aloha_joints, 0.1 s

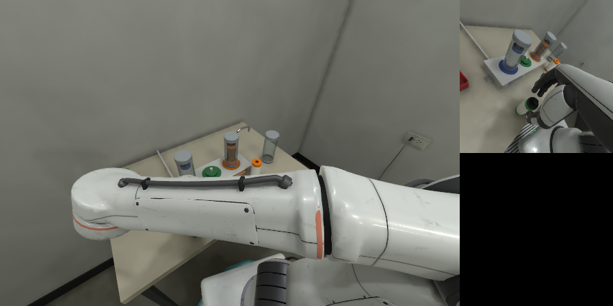R joints -61 -23 130 -68 107 82, 310 176 126, 0 0 -100, 65 -76 -1, 55, tips 21 28 177, 34 105 178, 9 105 178, -14 57 94, -30 55 85. Torso joints 315. Camera 20 134 609, 72 -21 -67, -28 -96 0
[-1.056, -0.408, 2.263, -1.192, 1.873, 1.424, 0.40, 0.021, 0.028, 0.177, 0.034, 0.105, 0.178, 0.009, 0.105, 0.178, -0.014, 0.057, 0.094, -0.030, 0.055, 0.085, 0.315]

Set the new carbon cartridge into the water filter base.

[-1.056, -0.396, 2.287, -1.174, 1.838, 1.468, 0.40, 0.021, 0.029, 0.177, 0.034, 0.105, 0.178, 0.009, 0.106, 0.178, -0.014, 0.057, 0.094, -0.030, 0.056, 0.084, 0.315]
